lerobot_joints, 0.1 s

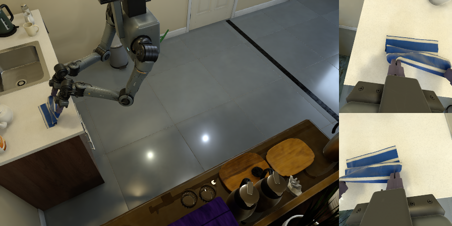R joints 24 1 -30 89 22 -81 9, 623 -78 986, 53 0 -85, 0 -100 0, 2. L joints 24 2 -29 89 12 -82 17, 623 82 986, 53 0 -85, -1 -100 0, 2. Torso joints 523. Base. Camera 448 1253 2276, -29 -52 -81, -88 47 2
{"right_j1.pos": 24.4, "right_j2.pos": 0.5, "right_j3.pos": -30.5, "right_j4.pos": 88.6, "right_j5.pos": 21.8, "right_j6.pos": -81.2, "right_j7.pos": 8.9, "right_grip.pos": 2, "left_j1.pos": 24.4, "left_j2.pos": 2.1, "left_j3.pos": -29.2, "left_j4.pos": 89.3, "left_j5.pos": 11.6, "left_j6.pos": -81.6, "left_j7.pos": 17.2, "left_grip.pos": 2, "t1.pos": 523.4, "forward.pos": 0.0, "left.pos": 0.0, "turn_left.pos": 0.0}

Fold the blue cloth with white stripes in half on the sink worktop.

{"right_j1.pos": 20.3, "right_j2.pos": 1.7, "right_j3.pos": -31.7, "right_j4.pos": 90.9, "right_j5.pos": 22.5, "right_j6.pos": -82.7, "right_j7.pos": 9.4, "right_grip.pos": 0, "left_j1.pos": 20.0, "left_j2.pos": 3.3, "left_j3.pos": -30.4, "left_j4.pos": 91.8, "left_j5.pos": 12.5, "left_j6.pos": -82.7, "left_j7.pos": 18.0, "left_grip.pos": 0, "t1.pos": 523.5, "forward.pos": 0.0, "left.pos": -0.1, "turn_left.pos": 0.0}
